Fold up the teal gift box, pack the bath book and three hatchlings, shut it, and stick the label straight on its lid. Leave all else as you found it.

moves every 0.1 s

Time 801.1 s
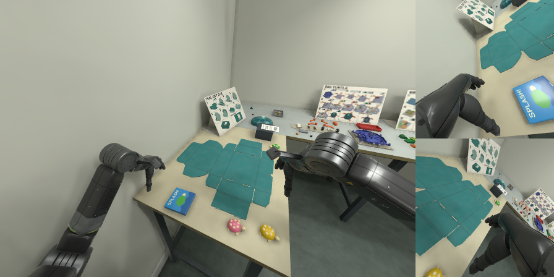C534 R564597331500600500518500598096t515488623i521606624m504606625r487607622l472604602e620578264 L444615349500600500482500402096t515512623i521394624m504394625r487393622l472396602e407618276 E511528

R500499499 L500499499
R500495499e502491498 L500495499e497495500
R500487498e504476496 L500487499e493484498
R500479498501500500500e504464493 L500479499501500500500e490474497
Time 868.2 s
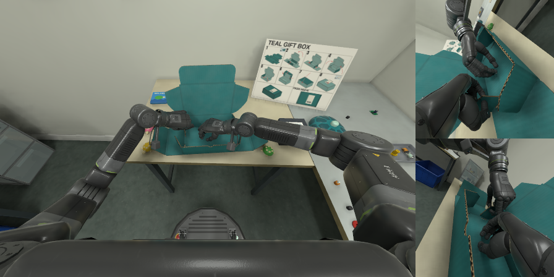C556 R499634343471595512412468536011t515534624i521561625m504561626r487561622l472563609e602582295 L475628352502590543402510485000t516464605i519450607m506455563r490457556l478458551e410613272 E500552

hold
hold
L499508503
L498508501498499500500
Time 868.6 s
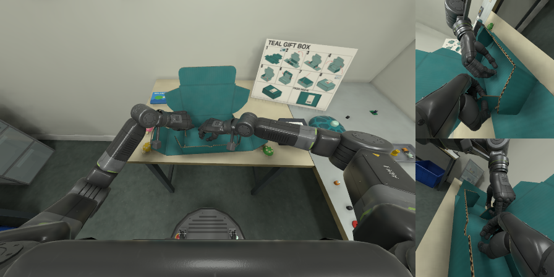C556 R499634343471595512412468537011t515534624i521561625m504561626r487561622l472563609e602582295 L476629352502591542402509484000t517464605i519450607m506455563r490457556l478458551e410613272 E500552

L497508500498498500500
L497507500498497500500
L498505500498497500500
L498505499498497500500
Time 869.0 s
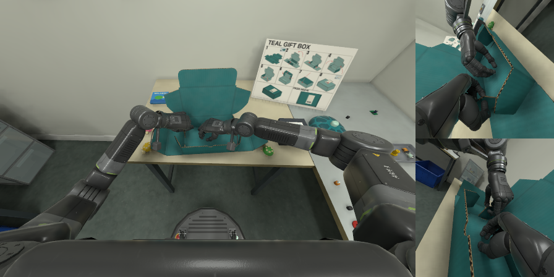C556 R499634343471595512412468537012t516534624i521561625m504561626r487561622l472563609e602582294 L475629351501592540402509480000t516464605i519450607m506455563r490457556l478458551e409613271 E500552

L498505498498497500500
hold
hold
hold
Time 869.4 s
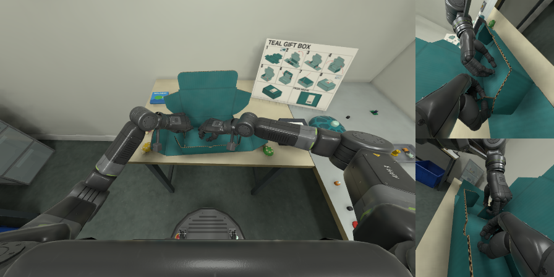C556 R499634342471595512412468537012t516534624i521561625m504561626r487561622l472563609e602582294 L474630349500592539403509478000t516464605i519450607m506455563r490457556l478458551e409614269 E500552

R502501500500499499500t491474501i500507500m500507500r500507500l500507500 L501503501497497500500
R502487498500498499500t491466499i500512500m500512500r500509500l500512500e504489503 L502503502495495499500
R505473498500496499500t494460497i500516500m500513500r500514500l500515500 L502503502494494498500
R509463498500495499500t502478497i500517500m500515500r500517500l500517500 L501504501494494498500
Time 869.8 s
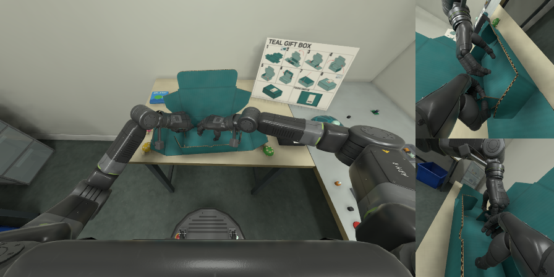C556 R500627341472595511411470533062t508498623i521575625m504574626r487574622l472578610e603577294 L475629349500594534405510471000t517464605i519450607m506455562r490457556l478458551e410614270 E500552

R519459499500494499500t506497500i500517500m500516500r500514500l501513500 L502504501494494498500
R527459499499493498500t506502502i500517500m500518500r500519500l501512498 L502505501494494498500
R534462500499493497500t504500502i500514500m500517500r500516499l501510497 L502505501494494498500
R537466500499493497500i500509500r500512499l500510496 L502505501494495498500
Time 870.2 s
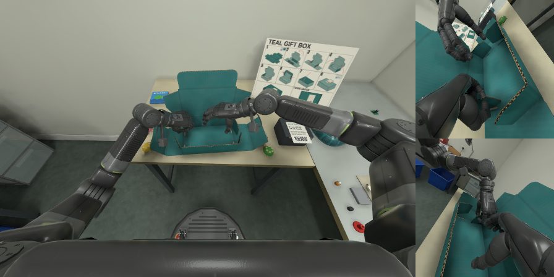C556 R512611341474596508407473525086t514496625i521597626m504596626r487596622l473595607e610569291 L476630350500596528407510463000t517464606i519450607m506454561r490457556l478458551e413614271 E500552

R542477501499494498500t501499500 L502505501494495498500
R547487502499494498500 L501506501494494498500
R550496503499494498500e519495480 L501506502494494498500
R550501502499495498500 L501506502494494498500e509503500
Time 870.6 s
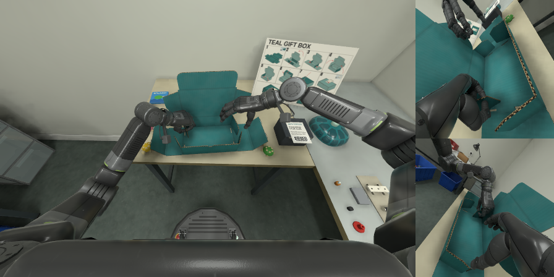C556 R531607342476597505405475517088t515495624i521599626m504599626r487599621l473599605e619566284 L477630350500598521411510456000t517464606i519450607m506454561r490457556l478458551e415615273 E500552

R551504503499495498500 L501506502494494498500
R550505503499495498500 L501507502494494497500
R549504503499495497500 L501507502494495497500
R547503503499496497500 L501508501494495498500
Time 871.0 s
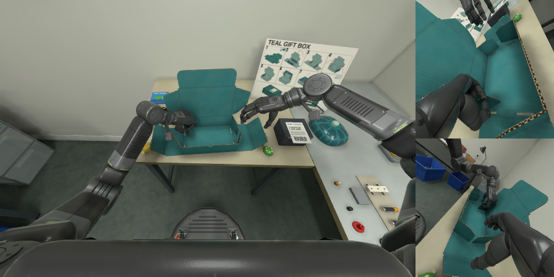C556 R552608343478598503403478511089t515495624i521599626m504599626r487599621l473599605e624566277 L478630351502599516415510449000t517464606i519450607m506454560r490457556l478458551e417615274 E500552

R529502502
R510501501 L499509500496499499500
L499509499
hold
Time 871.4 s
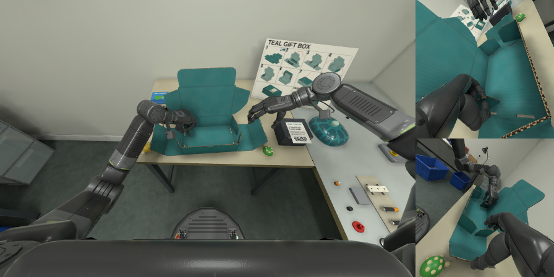C556 R558609343479598502403479510089t515495624i521599626m504599626r487599621l473599605e626566275 L479630351502599515416509447000t517464606i519450608m506454560r490457556l478458551e418615274 E500552

R499500501500499500500
R499500500
R499500500500500500500
R498508502 Lt504483492i504516486
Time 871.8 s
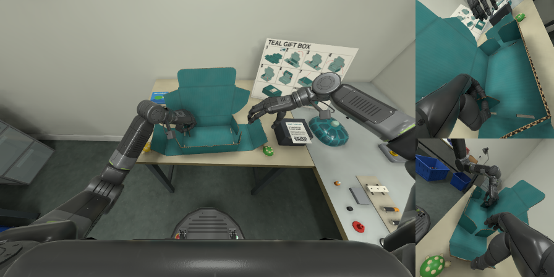C556 R558609343479598502403479509089t515495624i521599626m504599626r487599621l473599605e626566275 L479630351502599515416509447000t517464606i519450608m506454560r490457556l478458551e418615274 E500552

R499523504
R498536503500499500500e495511504
R497541502e495513503
R493537500500500503500e495515501
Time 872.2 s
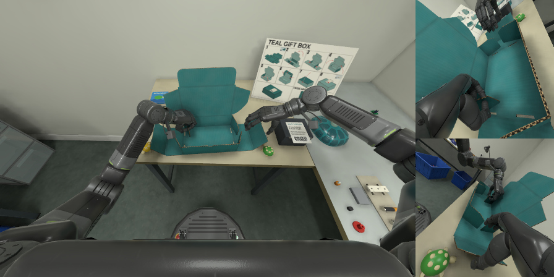C556 R557623344479598502403478509089t515495624i521599626m504599626r487599621l473599605e624570276 L479630351502599515416509447000t517464606i519451608m506454560r490457556l478458551e418615274 E500552

R488531498501500506500
R484521497501500509500
R482513497501500511500
R481506499501500511500
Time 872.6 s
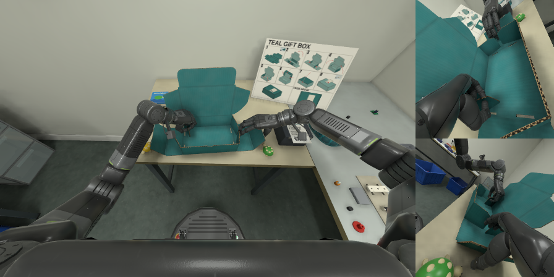C556 R550631342465594503407465508089t515495624i521599626m504599626r487599621l473599605e622577275 L479630351502599515416509447000t517464606i519451608m506454560r490457556l478458551e418615274 E500552

R481503499501500507500
R483500499501500504500
R484500498500500503500
R487498499499500499500
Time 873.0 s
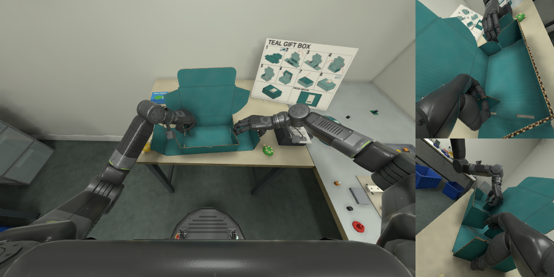C556 R544631342460592504409460508091t514493624i521598626m504599626r487599621l473599605e620580275 L479630351502599515416509447000t517464606i519451608m506454560r490457556l478458551e418615274 E500552

R488494500499500494500
R487490500499500491500t501504501 L499509499497500499500
R486488500499500489500t501507502
R485488500499500488500t501509502e497481514
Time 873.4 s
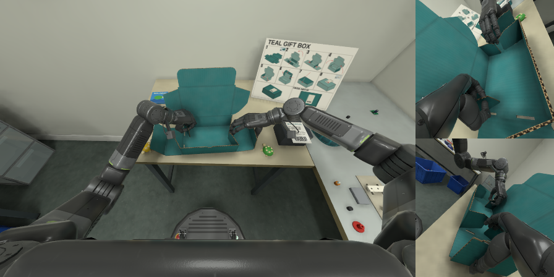C556 R541628342473596502404473509096t515487623i521598626m504599626r487599621l473599605e619576279 L478630351502599515416510447000t517464606i519451608m506454560r490457556l478458551e418615274 E500552

R483488500499500488500t500511503
R482488500499500491500t500511503r500499500l500499501
R481488500500500493500t499514503i500498500m500499499r500495500l500496502
R486491500500500496500t499516504i500497501m500499500
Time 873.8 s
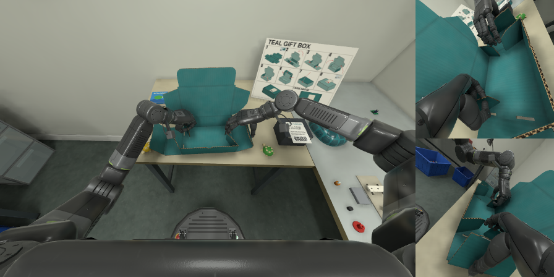C556 R536623341486599502401486509096t516485622i521597626m504598625r487595621l473596606e617570284 L478630351502599515416510447000t517464606i519451608m506454560r490457556l478458551e418615274 E500552

R491495500m500499500
hold
Rt499512503i500503499m500501500r500505500l500504498
Rt499514503
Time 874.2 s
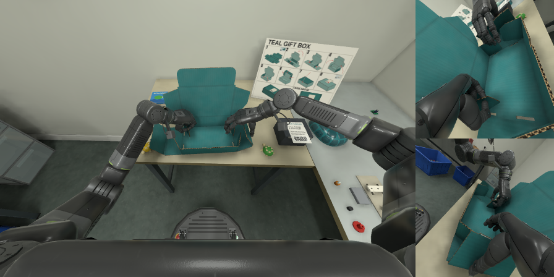C556 R535623341487599501401487509096t515485622i521597626m504598625r487597621l473596606e617569285 L478630351502599515416510447000t517464606i519451608m506454560r490457556l478458551e418615274 E500552

Rt499516503
Rt499518504
R496500500t499517504i500503500m500503500r500504500l499505498
R492498498500500503500t499512504i500506499m500508500r500506500l499507497
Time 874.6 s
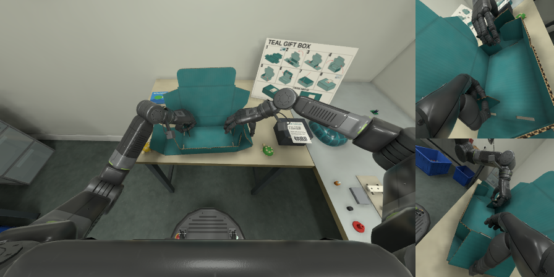C556 R535623341487599501401487509096t515485622i521601625m504601626r487601622l472600605e617569285 L478630351502599515416510447000t517464606i519451608m506454560r490457556l478458551e418615274 E500552

R489495497500500507500t499513504i500506499r500506500l499506497
R489492497501499511500r500504500
R491490498501497514500t502518506
R491489498501496516500t502520506
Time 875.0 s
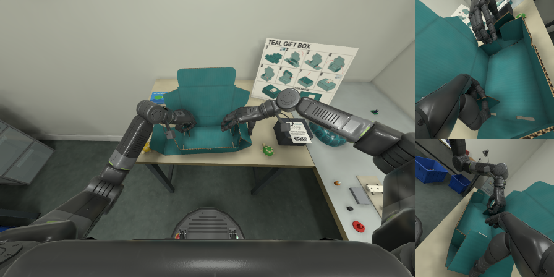C556 R532618340473596502404473507096t513481620i521604625m504606625r487607621l472604602e618571283 L478630351502599515416510447000t517464606i519451608m506454560r490457556l478458551e418615274 E500552

R491489499501496517500t503521507
R493494499500497513500t502523507
R494500500t502523507
Rt502523506
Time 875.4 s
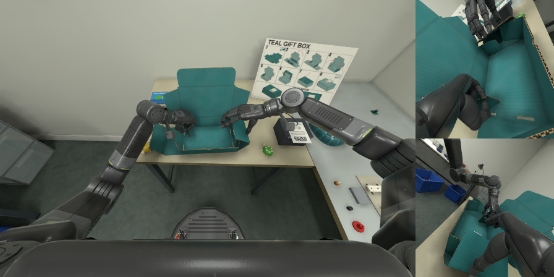C556 R530614340462592502408462504096t515485622i521604625m504606625r487607621l472604602e618574281 L478630351502599515416510447000t517464606i519451608m506454561r490457556l478458551e418615274 E500552

Rt502523505
R495506499
Rt501522504 Lt505483491i504516485
hold
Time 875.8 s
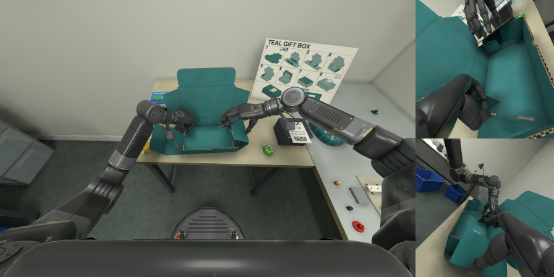C556 R531614340462593502408462504096t516490623i521604625m504606625r487607621l472604602e618574282 L478630351502599515416510447000t517464606i520451608m506454561r490457556l478458551e418615274 E500552

hold
hold
R494508499t500516503
Rt500515503
Rt500514503
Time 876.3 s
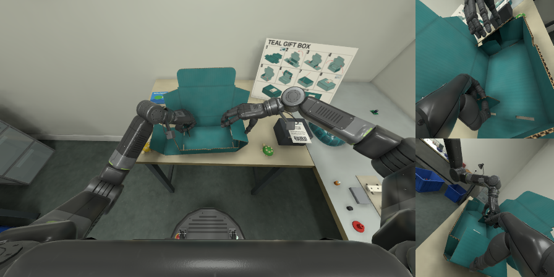C556 R531614340462593502407462504096t516491624i521604625m504606625r487607621l472604602e618574282 L478630351502599515416510447000t517464606i520451608m506454560r490457556l478458551e418615274 E500552

Rt500514503
Rt500514503
hold
Rt500515504
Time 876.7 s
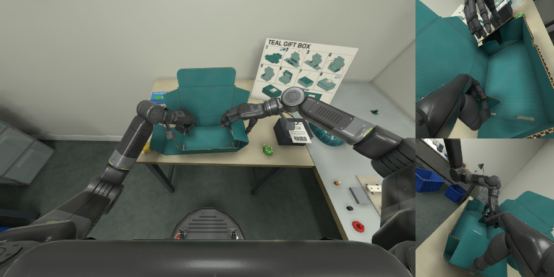C556 R531614340462593502408462504096t515488623i521604625m504606625r487607621l472604602e618574282 L478630351502599515416510447000t517464606i520451608m506454560r490457556l478458551e418615274 E500552

R495506499500499505500
R494500499500497511500
R494494498500496518500t500516504
R493494498499495521500e495520494
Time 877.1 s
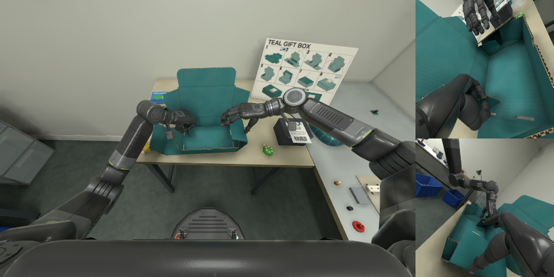C556 R530611340453588501412452501096t515491624i521604625m504606625r487607621l472604602e618577280 L478630351502599515416510447000t517464606i520451608m506454560r490457556l478458551e418615274 E500552

R493496498499495521500
R493498499499494520500t500506501
R496499500499495519500t499498500
R501498501500497512500t499493499e492519497
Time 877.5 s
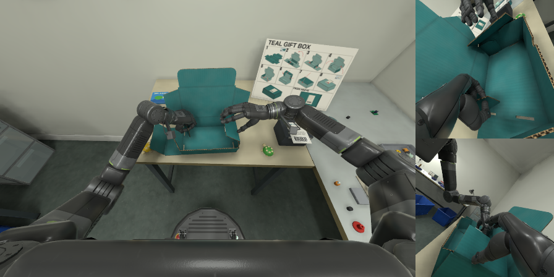C556 R527608339431573496428431496088t516503627i521604625m504606625r487607621l472604602e615585279 L479630351502599515416510447000t517464606i520451607m506454560r490457556l478458551e418615274 E500552

R504499501500499505500t499491498
R506501503t499489497e496508499
R506504506t499489497e494508501
R503508507t498490497e492509502
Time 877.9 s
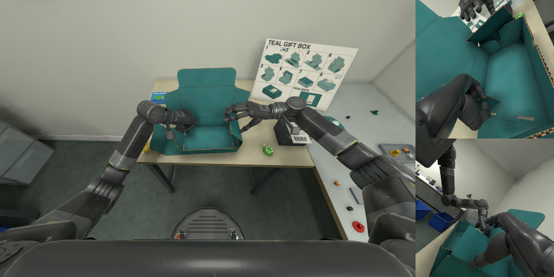C556 R530607340428569496431428496095t518495625i521604625m504606625r487607621l472604602e614588278 L479630351502599515416510447000t517464606i520451608m506454560r490457556l478458551e418615274 E500552

R498511507t496490497e491510504
R494511505t495491497
R492504504
R492501502
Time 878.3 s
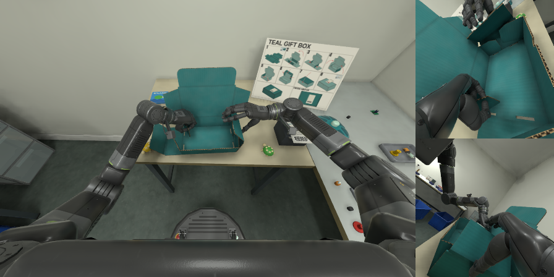C556 R529611341428569496431428496096t514483621i521604625m504606625r487607621l472604602e611591279 L479630351502599515416510447000t517464606i520451607m506454560r490457556l478458551e418615274 E500552

R492500501t499502501
R494500500t500504502
Rt500505502
Rt501505502
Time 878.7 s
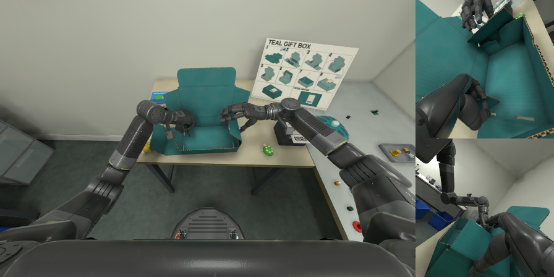C556 R527611342428570496431428496096t514484621i521604625m504606625r487607621l472604602e610591280 L479630351502599515416510447000t517464606i520451607m506454560r490457556l478458551e418615274 E500552

Rt501505502
Rt501505502 Lt506483492
Rt501505502
Rt501505502
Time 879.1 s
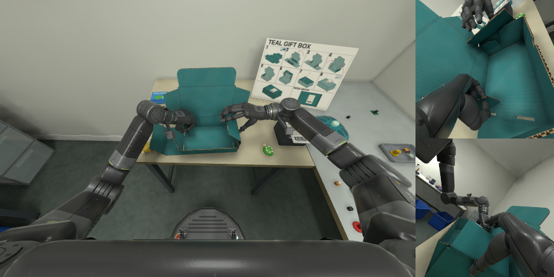C556 R527611342428570496431428496096t514486622i521604625m504606625r487607621l472604602e610591280 L479630351502599515416510447000t517464606i520451607m506454560r490457556l478458551e418615274 E500552

R499499500
Rt502505502
hold
Rt501503501i500499500m500499500r500499500l500499500
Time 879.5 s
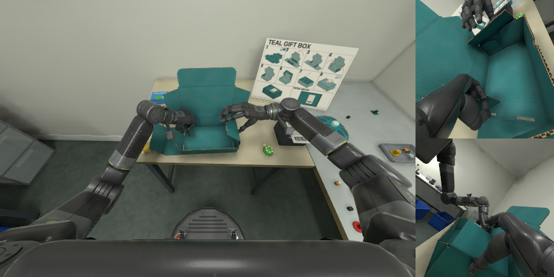C556 R527611341428569496431428496096t515488623i521604625m504606625r487607621l472604602e610591280 L479630351502599515416510447000t517464606i520451607m506454560r490457556l478458551e418615274 E500552

R499499500t500501500i500493501m500493500r500493500l501495503
R499498499t500499500i500489500m500488500r500488500l501492504
R499499499m500488500r500488500
R501501500i500496498m500488500r500488500l500493503
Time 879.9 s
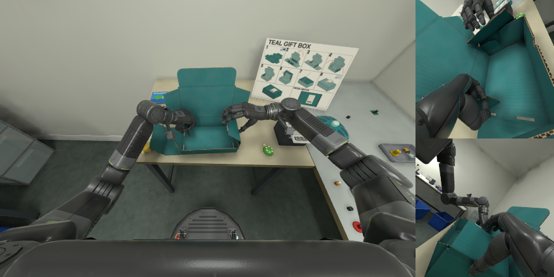C556 R527610341428569496431428496092t515486622i521591626m504593625r487593622l473596606e611591279 L479630351502599515416510447000t517464606i520451607m506454560r490457556l478458551e418615274 E500552

R501502501i500494499m500488500r500488500l500493503
R502503501i500488500m500488500r500488500l500491502
R501503501i500488500m500488500r500488500l500488501
R501502501i500488500m500488500r500489500l500488500
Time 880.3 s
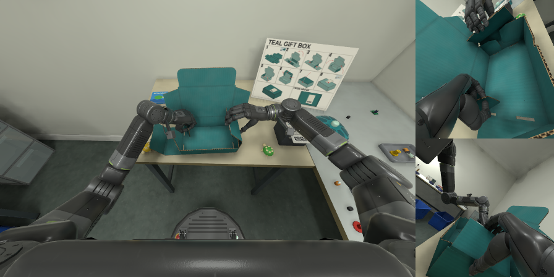C556 R528612341428570496431428496077t515486622i521579625m504578626r487578622l473582609e611591279 L479630351502599515416510447000t517464606i520451607m506454560r490457556l478458551e418615274 E500552

R501502501t500512503i500499500m500501500r500499500l500494500
R501503501t500515504i500501500m500504500r500499500l500499500
R501503501t500519503i500498499m500500499r500498500l500499500
R501503501i500494499r500497499
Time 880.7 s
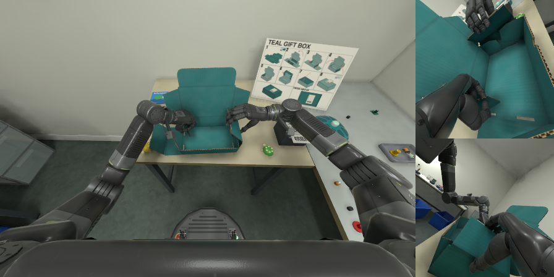C556 R529612342428570496430428495072t515490624i521578625m504577625r487578622l473582609e611591279 L479630351502599515416510447000t517464606i520451607m506454560r490457556l478458551e418615274 E500552

R501504501t500516502
R501504502t500517503i500493500
R501504502t500518503m500499500r501497500l499497501
R500504502t500519503m500498500l498496501
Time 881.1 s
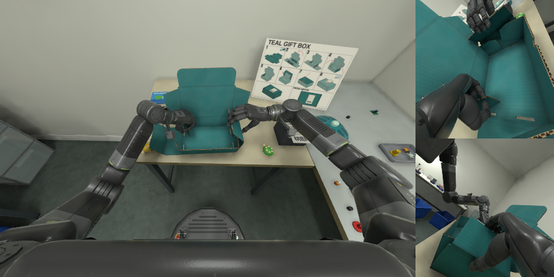C556 R530613342429570496430429495070t516491624i521578625m504575625r488578622l474582609e611592279 L478630351502599515416510447000t517464606i520451608m506454560r490457556l478458551e418615274 E500552

R500505502t499520503i500491499r501496500l498496501
R500505502t499521503l498497500
R500505502t499522502i499490498r500495499
R499506502
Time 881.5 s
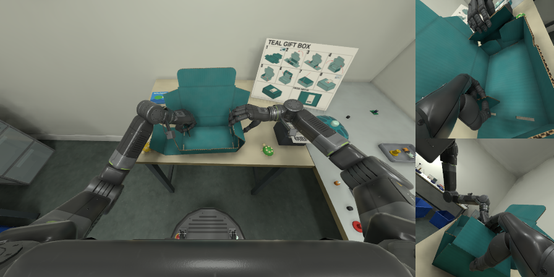C556 R531614342429570496430429495069t516492624i521577625m504574625r488577622l473582609e611592279 L478630351502599515416510447000t517464607i520451608m506454560r490457556l478458551e418615274 E500552

R499506502499501501500t499524502i499490498m500498499r500495499l499495501
R498506502499501500500
R498506502499500499500t499526502i500489498m500498499
R498507502498500499500
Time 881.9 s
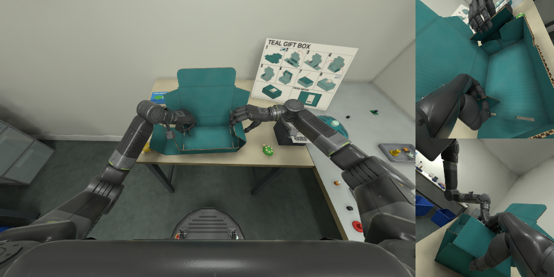C556 R532615342431572497428431495067t516493624i521575625m504573624r488577621l474581609e611591279 L478630351502599515416510447000t517464607i520451608m506454560r490457556l478458551e418615274 E500552

R497506502498500499500t499528502i500489499m500498500r500495499l497496500
R496505503499500499500t499529502i500489499
Rt499530502i499488499m500498500r500495500
Rt499531502i499487498l497494501
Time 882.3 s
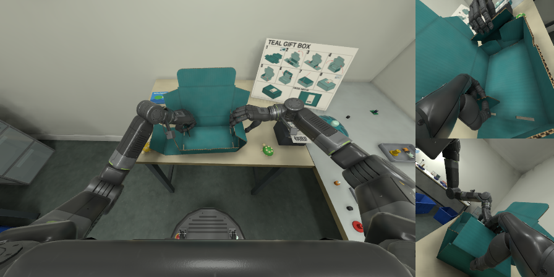C556 R532615343433574497426433494065t516493624i521575625m504572624r488576622l474580609e611590279 L478630351502599515416510447000t517464607i520451608m506454561r490457556l478458551e418615274 E500552

Rt499532501r500494499 L500508499
Rt499533501i500486497m500498499r500494499
Rt499535501r500494499
Rt499536500m500498499l496496500
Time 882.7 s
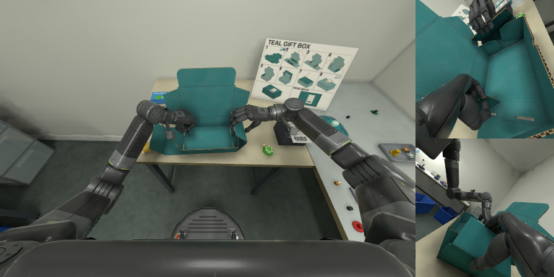C556 R532615343433574497426433494064t516493624i521574625m504571624r487575621l475579609e611590279 L478630351502599515416510447000t517464607i520451608m506454561r490457556l478458551e418615274 E500552

Rt499537500i499486497m500498500r500494499
Rt499538500l495495500
R494503502l495494501
R491501502498501501500
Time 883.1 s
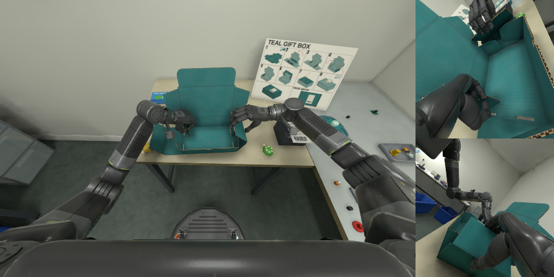C556 R532615343434575497426434494064t516493624i521573625m504571624r487574621l474579609e611590279 L478630351502599515416510447000t517464607i520451608m506454561r490457556l478458551e418615274 E500552

R489500502
R489500502498500501500
R490499502499500501500
R490499502
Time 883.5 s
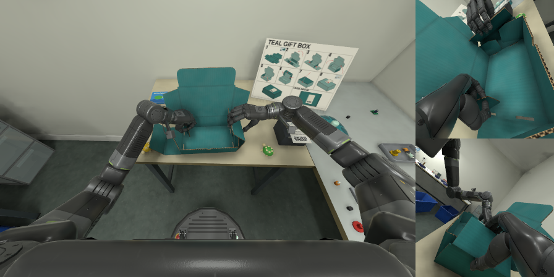C556 R530614342435576497424435494064t516493624i520573625m504571624r487574621l474579609e611589280 L478630351502599515416510447000t517464607i520451608m506454560r490457556l478458551e418615274 E500552

R491500502498501501500
hold
hold
hold
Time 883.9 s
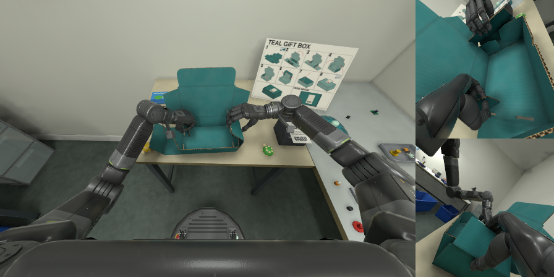C556 R529614342436577497423436495064t515493624i520573625m504570624r487574621l474580609e611589281 L478630351502599514416510447000t517464607i520451608m506454560r490457556l478458551e418615274 E500552

R494500501
R491497501
R490496501499500501500t500538500m500501500r501494499l494495500
R490495501i500488498m500498499r501495499
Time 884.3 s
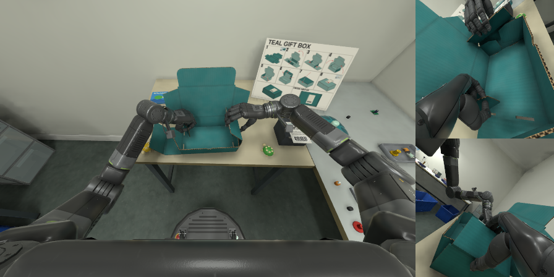C556 R527613342437577497423437494064t515492624i520573624m504570624r487573621l473580609e611589281 L478630351502599514416510447000t517464606i520451607m506454560r490457556l478458551e418615274 E500552

R493496501499501501500
R495497501i501488498l495493501e500498502
hold
hold
